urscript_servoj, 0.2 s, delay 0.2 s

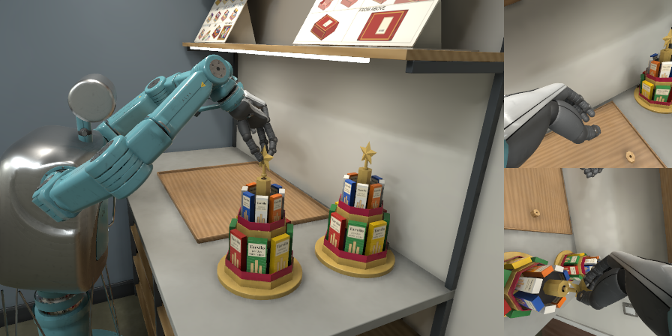R joints 145 49 -88 85 87 -89 -10, 594 -328 322, 23 -44 -87, 82 56 -6, 6, tips 15 34 124, 21 56 125, 3 54 126. L joints 145 11 -104 60 101 -71 70, 668 31 302, 9 -34 -94, -97 -23 0, 18, tips 16 -30 124, 21 -63 125, 4 -63 126. Torso joints 161. Base. Camera 379 -1129 568, 22 92 -32, 98 -22 3
servoj([2.5277, 0.8592, -1.5400, 1.4784, 1.5194, -1.5497, -0.1730]) # right
rq_move(240) # right
set_thumb([0.015, 0.034, 0.124]) # right
set_index([0.021, 0.056, 0.125]) # right
set_middle([0.003, 0.054, 0.126]) # right
servoj([2.5296, 0.1940, -1.8119, 1.0463, 1.7588, -1.2383, 1.2275]) # left
rq_move(206) # left
set_thumb([0.016, -0.030, 0.124]) # left
set_index([0.021, -0.063, 0.125]) # left
set_middle([0.004, -0.063, 0.126]) # left
set_torso([0.161])
set_base([0.000, 0.000, 0.0000])

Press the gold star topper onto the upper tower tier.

servoj([2.5140, 0.8756, -1.5330, 1.4915, 1.5299, -1.5355, -0.1815]) # right
rq_move(255) # right
set_thumb([0.016, 0.049, 0.119]) # right
set_index([0.020, 0.047, 0.122]) # right
set_middle([0.004, 0.047, 0.122]) # right
set_middle([0.004, -0.064, 0.125]) # left
set_base([0.000, 0.000, -0.0001])
